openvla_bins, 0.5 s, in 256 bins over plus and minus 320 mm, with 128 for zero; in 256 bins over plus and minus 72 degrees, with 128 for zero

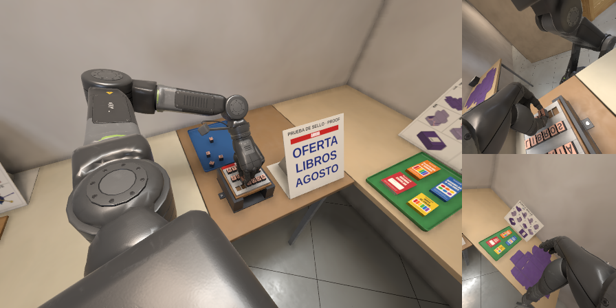R 566 -76 40, 0 69 73, 79 -45 42, 96, tips 15 -12 123, 21 106 124, 4 106 125, -13 107 122, -28 104 102. L 42 77 609, 1 68 73, -44 -65 62, 6, tips 15 -32 124, 16 -59 125, 7 -45 63, -10 -43 56, -22 -42 51. Base. Head 52 47. Camera 624, 0 -69 -73

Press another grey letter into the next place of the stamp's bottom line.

128 128 128 128 128 128 255 128 128 128 128 128 128 128 128 128 128 128 128 128 128 128 128 130 128 128 129 129 0 128 128 128 128 128 128 128 128 128 128 128 128 128 128 128 128 128 128 128 128
